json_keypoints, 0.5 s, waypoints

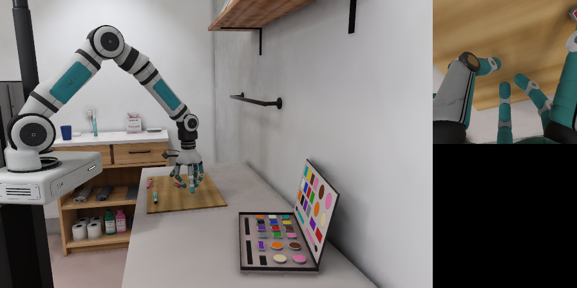R 457 355 59, 0 0 -100, 83 56 0, 28, tips 0 -22 147, 113 -37 129, 13 18 147, -13 18 147, -108 -35 134. Base. Camera 717 -851 474, -12 97 -20, 99 12 -2
{"arm": {"points": [456.4, 355.5, 178.8, 437.1, 342.0, 58.7, 476.8, 368.9, 58.9], "thumb": [0.0, -22.1, 146.9], "index": [112.5, -36.8, 129.4], "middle": [12.8, 17.9, 146.6], "ring": [-12.9, 17.7, 146.6], "little": [-107.8, -35.0, 133.8]}, "base": [0.0, 0.0, 0.000]}

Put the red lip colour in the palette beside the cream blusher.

{"arm": {"points": [376.8, 467.0, 174.3, 359.5, 450.5, 54.3, 393.6, 484.1, 54.3], "thumb": [0.0, -21.8, 147.0], "index": [112.8, -37.0, 129.1], "middle": [12.5, 17.8, 146.9], "ring": [-13.3, 17.7, 146.4], "little": [-111.1, -36.1, 130.6]}, "base": [0.1, 0.0, 0.000]}
